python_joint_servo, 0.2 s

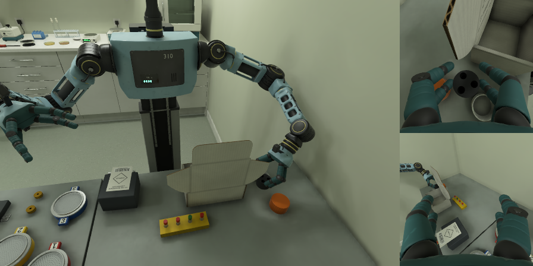R joints -14 40 46 125 -72 80 -125, 409 -313 1138, 59 74 -32, 76 -64 -10, 112, tips 19 -66 131, 19 66 131, -19 66 131, -19 -66 131. L joints 31 69 -45 86 117 -61 10, 490 313 892, 22 -66 -72, -96 -29 -2, 42, tips 19 29 131, 19 -29 131, -19 -31 131, -19 31 131. Torso joints 731. Base. Camera 900 -66 1469, -76 23 -60, 27 96 4
right.servo_j([-0.249, 0.704, 0.801, 2.180, -1.252, 1.395, -2.176])
right.gripper.move(0.112)
right.move_thumb(0.019, -0.066, 0.131)
right.move_index(0.019, 0.066, 0.131)
right.move_middle(-0.019, 0.066, 0.131)
right.move_ring(-0.019, -0.066, 0.131)
left.servo_j([0.533, 1.205, -0.778, 1.494, 2.037, -1.057, 0.180])
left.gripper.move(0.042)
left.move_thumb(0.019, 0.029, 0.131)
left.move_index(0.019, -0.029, 0.131)
left.move_middle(-0.019, -0.031, 0.131)
left.move_ring(-0.019, 0.031, 0.131)
torso.move(0.731)
base.move(0.000, 0.000, 0.000)

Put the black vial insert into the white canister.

right.servo_j([-0.249, 0.705, 0.801, 2.181, -1.254, 1.394, -2.175])
left.servo_j([0.485, 1.231, -0.771, 1.545, 2.072, -1.008, 0.189])
left.gripper.move(0.043)
left.move_thumb(0.019, 0.030, 0.132)
left.move_index(0.019, -0.030, 0.131)
left.move_middle(-0.019, -0.022, 0.130)
left.move_ring(-0.019, 0.022, 0.130)
